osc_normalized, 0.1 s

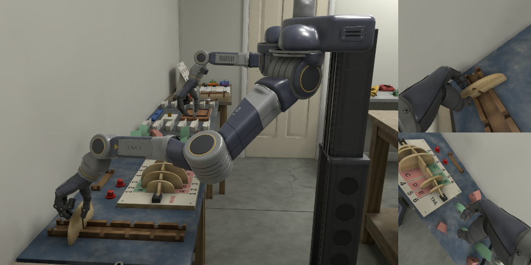R 413 -458 202, -24 -8 -97, 91 33 -26, 27, tips 15 26 125, 23 68 126, 7 68 126, -10 40 66, -21 39 60. L 668 227 53, -1 0 -100, -100 -1 1, 26, tips 15 -26 124, 23 -67 125, 7 -67 125, -10 -40 66, -21 -39 59. Base. Camera 238 1115 553, 8 -96 -27, -100 -9 -1

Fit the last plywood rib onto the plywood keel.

[0.000, 0.000, 0.000, 0.000, 0.000, 0.000, 0.44, 0.000, 0.000, 0.000, 0.000, 0.000, 0.000, 0.000, 0.000, 0.000, 0.000, 0.000, 0.000, 0.000, 0.000, 0.000, 0.000, 0.000, 0.000, 0.000, 0.000, 0.000, 0.49, 0.000, -0.015, -0.003, 0.000, 0.013, 0.000, 0.000, 0.021, 0.000, 0.000, 0.000, 0.000, 0.000, 0.000, 0.000, 0.000, 0.000, 0.000]
